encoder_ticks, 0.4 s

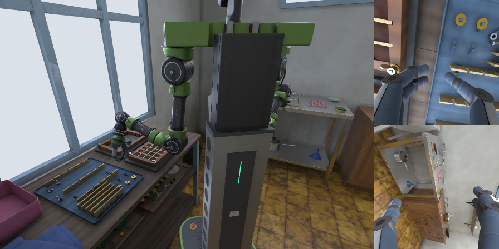R joints 48 2 131 0 -99 0, 432 -609 306, 65 -71 -28, 19 -21 96, 126, tips 0 -75 146, 12 74 147, -12 74 147. L joints 59 -2 114 -41 -107 -103, 207 559 92, 1 0 -100, -87 50 -1, 28, tips 0 23 145, 12 -22 147, -12 -22 147. Torso joints 620. Base. Camera -791 317 721, 91 -14 -40, -15 -99 -1
2595,2075,3538,2051,917,2047,126,0,-75,146,12,74,147,-12,74,147,2717,2020,3345,1577,832,878,28,0,23,145,12,-22,147,-12,-22,147,620,0,0,2048

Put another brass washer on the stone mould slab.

2594,2076,3538,2050,917,2048,126,0,-75,146,12,74,147,-12,74,147,2815,1870,3432,1571,837,960,28,0,23,145,12,-22,147,-12,-23,147,620,0,0,2048
